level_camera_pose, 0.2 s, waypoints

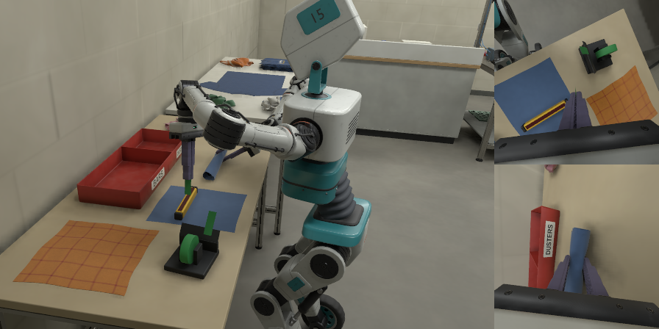R -76 738 1686, -81 58 13, 57 82 -9, 31. L -154 581 1161, 1 97 -24, -49 -21 -85, 2. Base. Camera 770, 2 42 91, 100 -5 0
R481684671419558513557582491031 L462645540501597476451479415002 B500500500

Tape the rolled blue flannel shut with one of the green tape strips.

R481684671419557512557582491025 L461646551500598479439483422003
